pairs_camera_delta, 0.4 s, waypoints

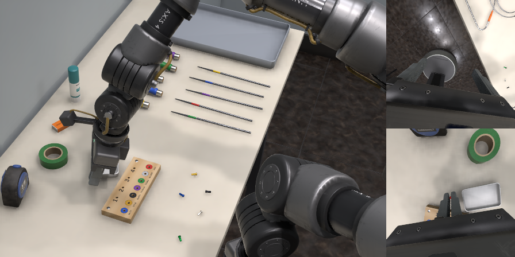R -204 101 1284, -32 72 62, -10 -68 73, 5. L 84 283 962, -6 74 67, -43 -63 65, 110. Camera 1788, 6 -74 -67

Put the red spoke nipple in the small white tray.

R: position x=+14 y=-56 z=+26 rotation rx=+0.0 ry=-0.3 rz=-0.6 grip=-5 | L: position x=+1 y=+0 z=+0
